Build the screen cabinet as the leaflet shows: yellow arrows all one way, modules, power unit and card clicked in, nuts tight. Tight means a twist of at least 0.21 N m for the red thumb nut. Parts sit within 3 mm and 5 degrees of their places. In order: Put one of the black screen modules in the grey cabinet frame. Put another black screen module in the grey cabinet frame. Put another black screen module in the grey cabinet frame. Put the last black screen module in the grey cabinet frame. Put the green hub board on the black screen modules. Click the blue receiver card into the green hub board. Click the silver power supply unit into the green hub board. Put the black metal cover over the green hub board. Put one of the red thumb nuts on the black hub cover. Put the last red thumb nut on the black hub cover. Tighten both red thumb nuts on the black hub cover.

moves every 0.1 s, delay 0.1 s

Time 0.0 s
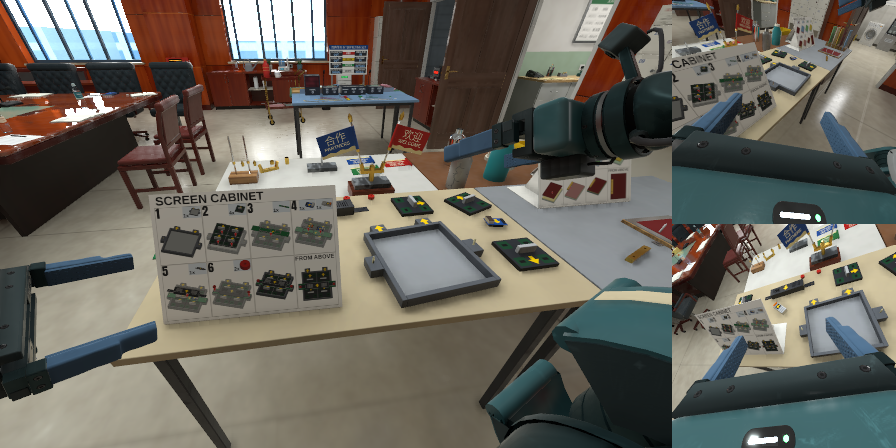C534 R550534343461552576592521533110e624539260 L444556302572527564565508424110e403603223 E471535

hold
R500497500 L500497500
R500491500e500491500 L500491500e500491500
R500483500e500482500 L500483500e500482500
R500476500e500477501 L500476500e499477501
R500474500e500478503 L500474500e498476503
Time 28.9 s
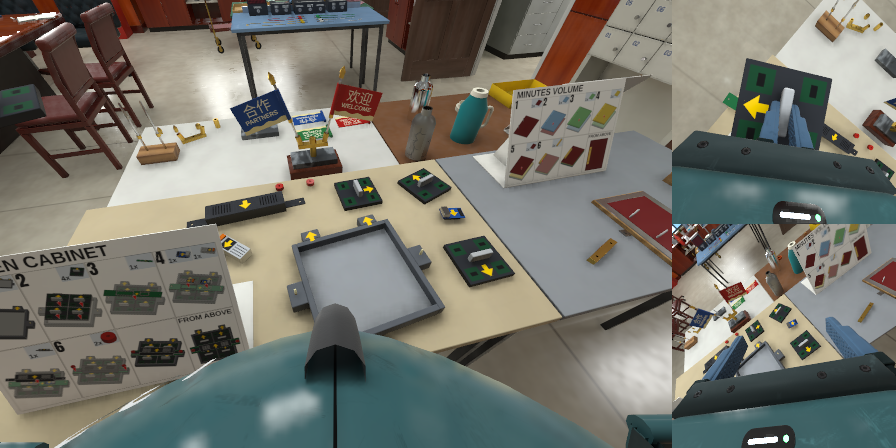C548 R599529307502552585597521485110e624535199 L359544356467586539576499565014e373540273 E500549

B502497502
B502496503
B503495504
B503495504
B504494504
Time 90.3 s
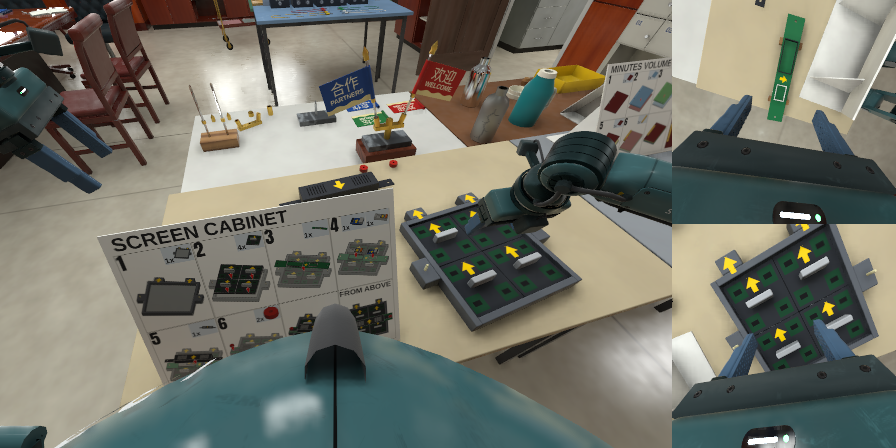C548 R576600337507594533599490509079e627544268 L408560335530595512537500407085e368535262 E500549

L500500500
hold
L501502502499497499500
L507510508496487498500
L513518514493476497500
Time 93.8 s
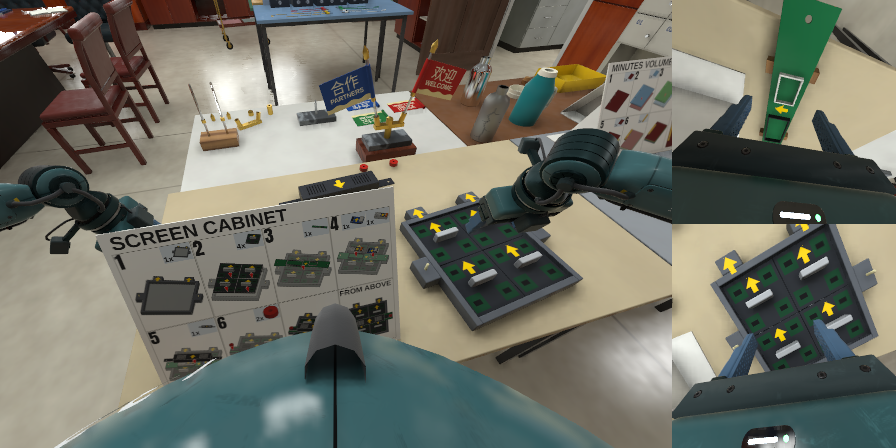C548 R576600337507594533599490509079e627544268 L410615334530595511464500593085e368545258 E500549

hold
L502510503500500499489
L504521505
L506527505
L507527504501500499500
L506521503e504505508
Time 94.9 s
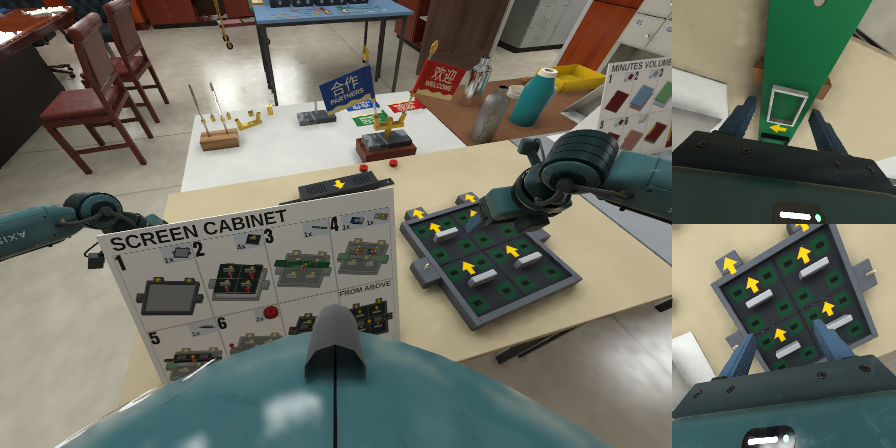C548 R576600337507594533599490509079e627544268 L413630336532594512464500593074e370550264 E500549

L500500500500500500460
L500500500500500500460
L500500500500500500460
L500500500500500500490
L500500500500500500490
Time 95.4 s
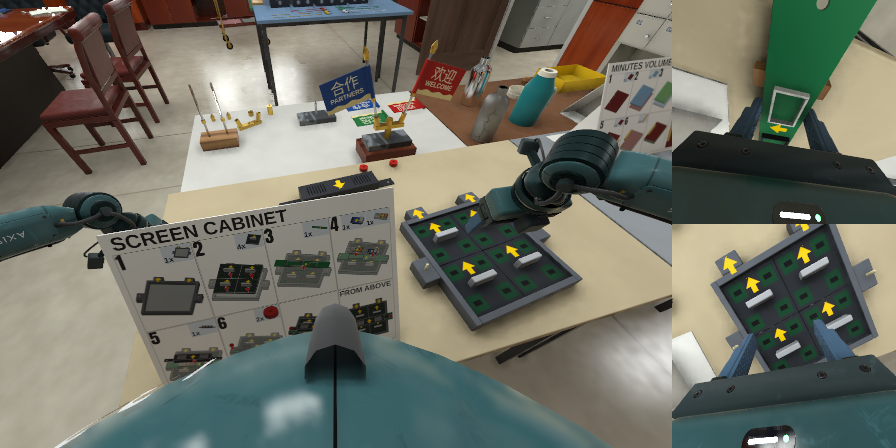C548 R576600337507594533599490509079e627544268 L413630336532594512464500593057e370550264 E500549

L500500500500500500490
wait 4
L500487500
L500472501
L500456502
L500445501
L500438500500499500500
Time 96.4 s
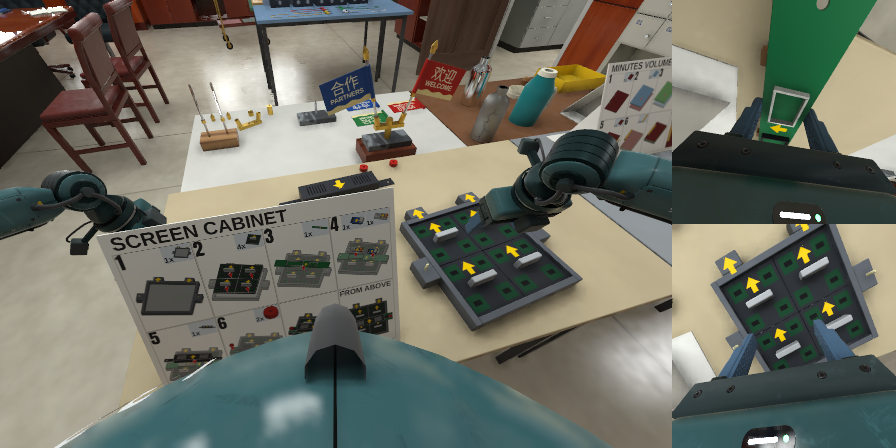C548 R576600337507594533599490509079e627544268 L413616336531594512464500593057e369547262 E500549

L500436500
L500435501
L500435502
L500435502
Re500500500 L501435501e503485509
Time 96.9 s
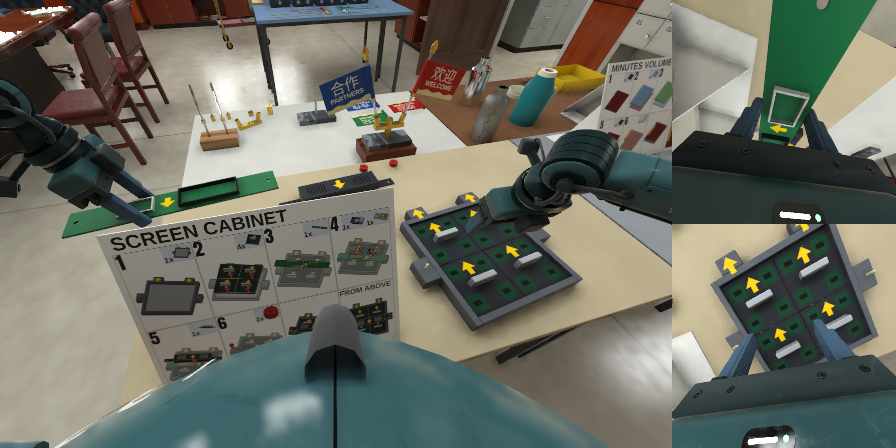C548 R576600337507594533599490509079e627544268 L413581336531594512463500593057e368539260 E500549

L500435501e505483513
L501435503e507483517
L506438509
L512443518
L519459529
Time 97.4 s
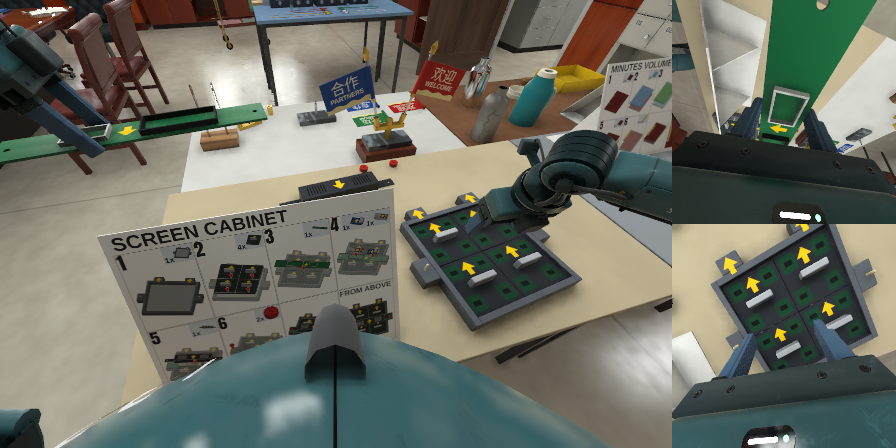C548 R576601337507594533599490509079e627544268 L415547339531594512464500593057e371531268 E500549

L524475536
L523488535
L518494527
L510498515
hold
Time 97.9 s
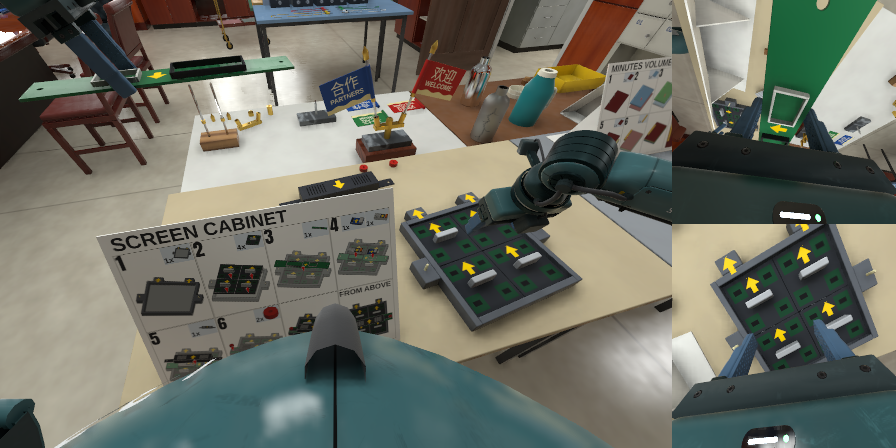C548 R576601337507594533599490509079e627544268 L425537354531594511464501593057e384524287 E500549

hold
hold
hold
B500498500
B501496501
B501494502
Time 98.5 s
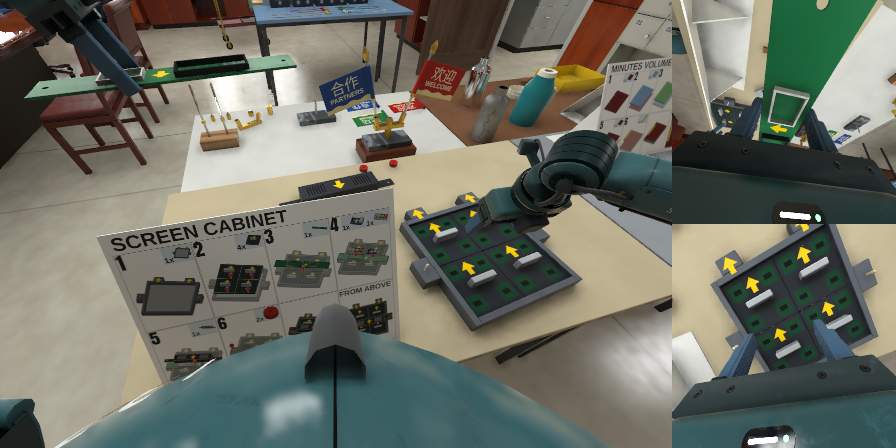C548 R576601337507594533599490509079e627544268 L425537355531594512464500593057e385524287 E500549

B502491503
B502488503
B503486504
B504484504
B504481505
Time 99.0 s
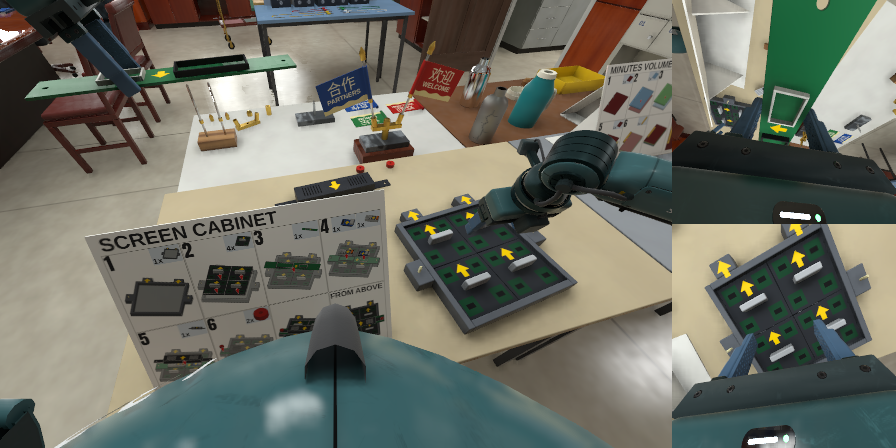C548 R576601337507594533599490509079e627544268 L425537355531594512464500593057e385524287 E500549

B504479506
B505477507
B505475507
B506472508
B506470508
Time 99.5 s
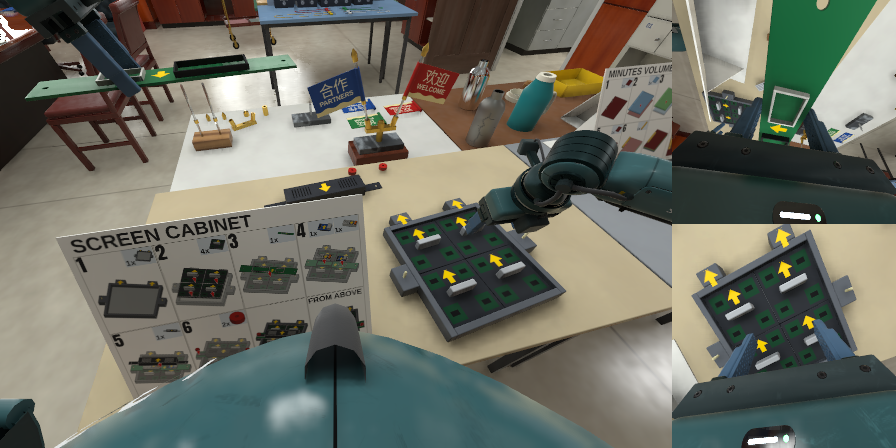C548 R576601337507594533599490509079e627544268 L425537355531594512464500593057e385524287 E500549

B506469509
B507468509
B507466510
B508464510
B508463510
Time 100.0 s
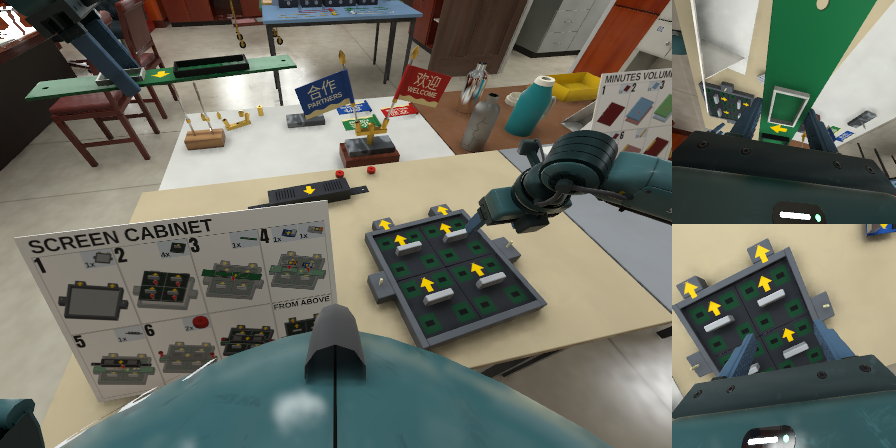C548 R576601337507594533599490509079e627544268 L425537355531594512464500593057e385524287 E500549

B508463510
B508462511
B508461511
B508460511
B508460511
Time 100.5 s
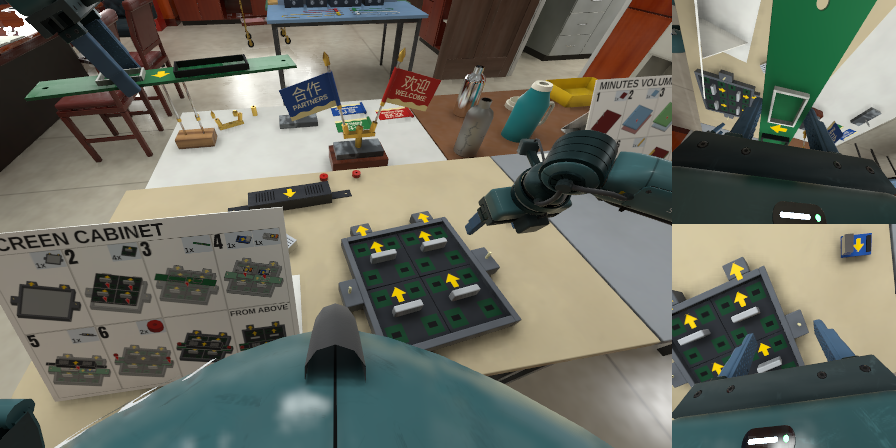C548 R576601337507594533599490509079e627544268 L425537355531594512464500593057e385524287 E500549

B509460511
B509460511
B508460512
B508460512
B508460511
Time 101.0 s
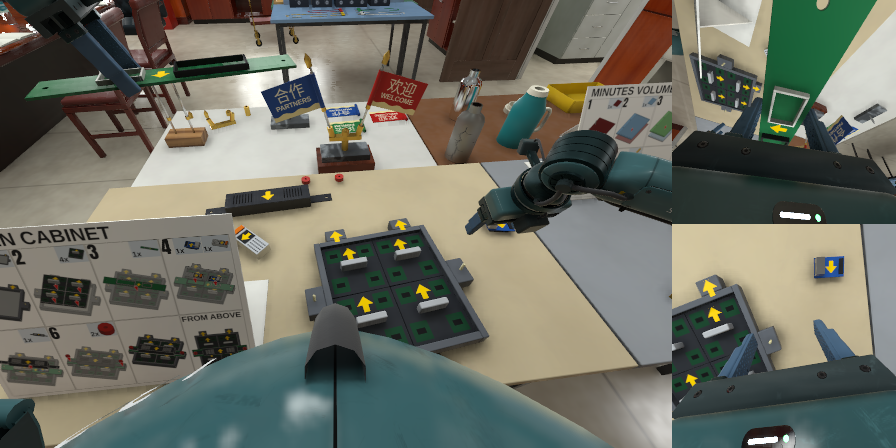C548 R576601337507594533599490509079e627544268 L425537355531594512464500593057e385524287 E500549

B508461510
B508462510
B508463510
B508465510
B507466510
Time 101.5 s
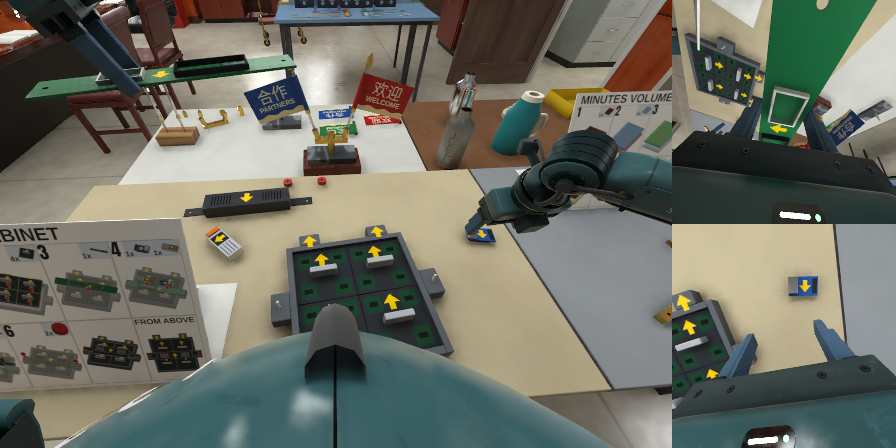C548 R576601337507594533599490509079e627544268 L425537355531594512464500593057e385524287 E500549

B507467510
B506469509
B506471508
B506472507
B506474507
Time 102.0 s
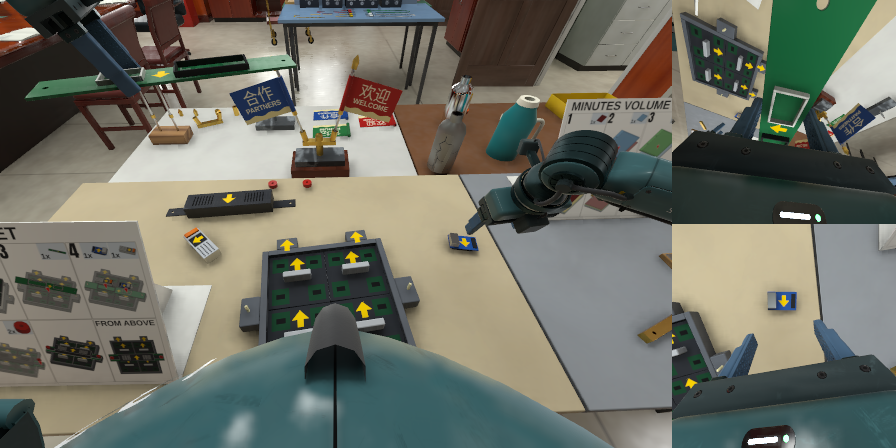C548 R576601337507594533599490509079e627544268 L425537355531594512464500593057e385524287 E500549

B505476507
B504479506
B504481505
B503483505
B503486504
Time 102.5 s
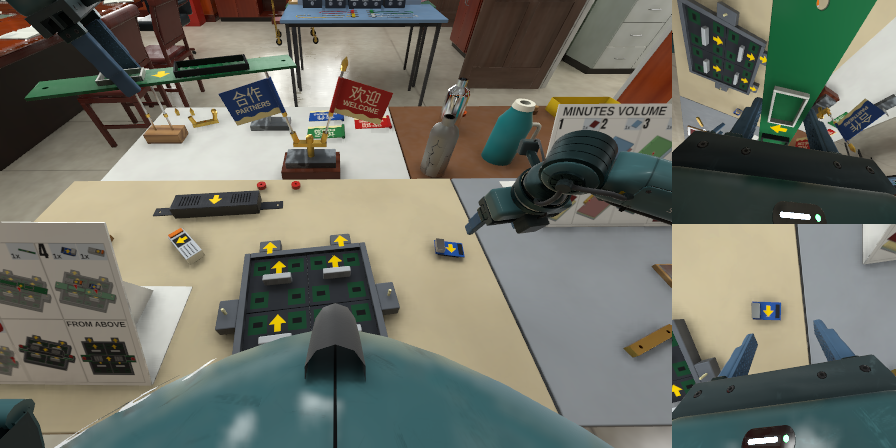C548 R576601337507594533599490509079e627544268 L425537355531594512464500593057e385524288 E500549

B502488503
B502491503
B501493502
hold
hold
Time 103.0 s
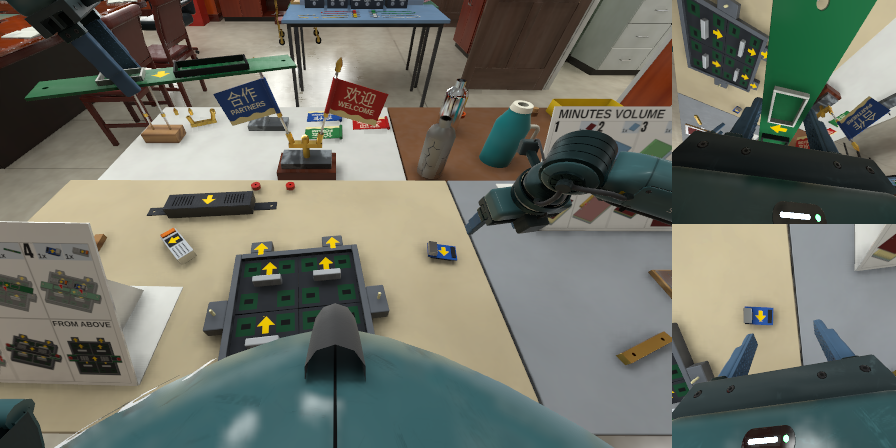C548 R576601337507594533599490509079e627544268 L425537355531594512464500593057e385524287 E500549

hold
hold
hold
R499501500500501500500 L502501500500501500500
R489509502500504502500 L508507501500506500500
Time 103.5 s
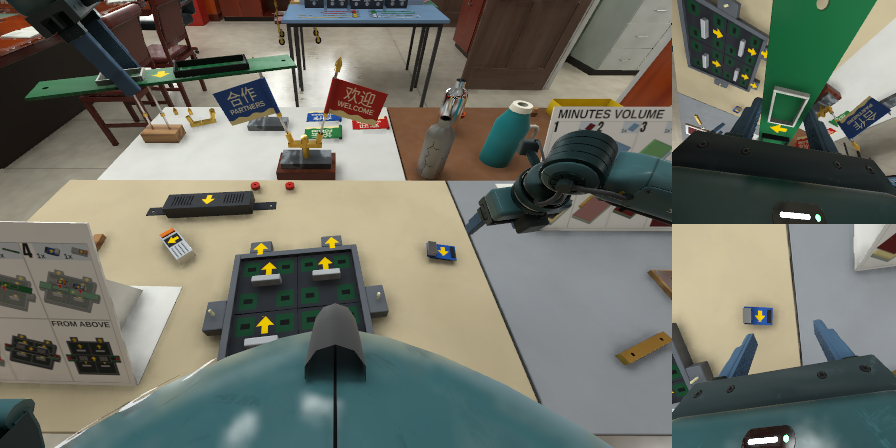C548 R576601337507594533599490509079e627544268 L425537355531594512464500593057e385524287 E500549

R479518504500508504500 L517516502500513500500
R474524506500513505500 L528526504500522499500
R472526507500515506516 L534532505500530499500
R477525507501513505500 L536533504500534500500
R485521506501509503500 L535532503500535500500
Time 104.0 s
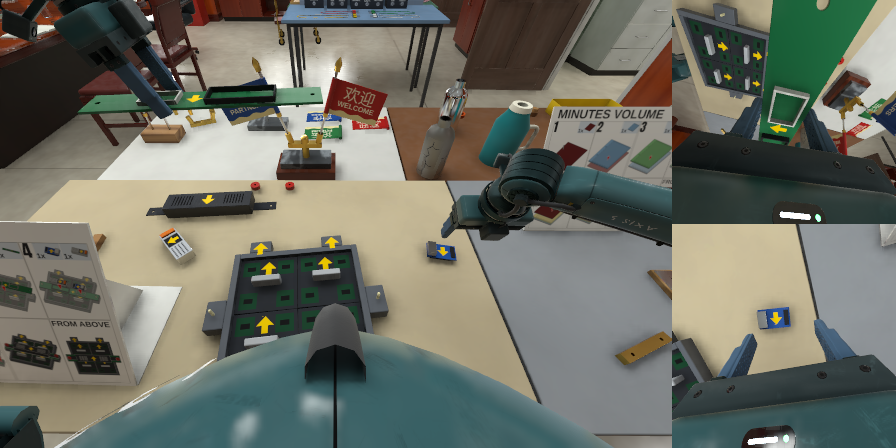C548 R565610339506595532600497492085e622550277 L436547356533594502495500600057e390528293 E500549

R493516505500505502500 L532530503500536499500
R498513504 L530529503500536499500
R500510503 L528528502500536500500e529503517
R501507502 L527527499500536500500e529499516
R501504502 L526525494501536499500e524499512
